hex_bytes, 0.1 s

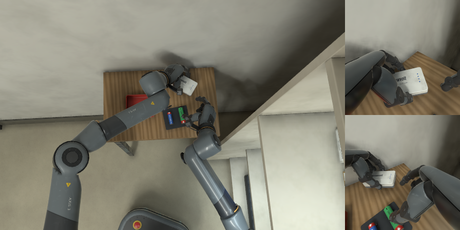R 95 1119 299, -51 76 39, 68 8 73, 46, tips 17 4 124, 27 89 125, 6 44 74, -13 41 67. L 61 1131 407, 34 93 -15, -31 -4 -95, 33, tips 16 -13 124, 26 -79 125, 6 -45 64, -14 -43 56. Base. Camera 1176, 2 97 24, 100 -2 0

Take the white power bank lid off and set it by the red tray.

8288AA8458008008008488008008008008008008008008008008008007AA8058347D97FE87CD08800800800800800800800800800800800800800800800
